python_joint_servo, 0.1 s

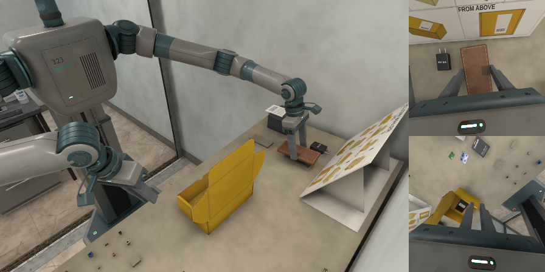R joints 87 40 -88 103 -83 70 -53, 615 -112 199, 2 37 -93, -92 -36 -17, 19. L joints 63 43 -61 60 65 -76 15, 773 476 51, 23 1 -97, 4 -100 0, 77. Torso joints 795. Base. Camera 1050 -301 715, -58 56 -60, 73 68 -8
right.servo_j([1.516, 0.705, -1.539, 1.794, -1.454, 1.226, -0.917])
right.gripper.move(0.019)
left.servo_j([1.107, 0.759, -1.070, 1.051, 1.139, -1.320, 0.259])
left.gripper.move(0.077)
torso.move(0.795)
base.move(0.000, 0.000, 0.000)

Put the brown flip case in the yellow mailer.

left.servo_j([1.109, 0.834, -1.079, 1.347, 1.107, -1.447, 0.648])
left.gripper.move(0.067)
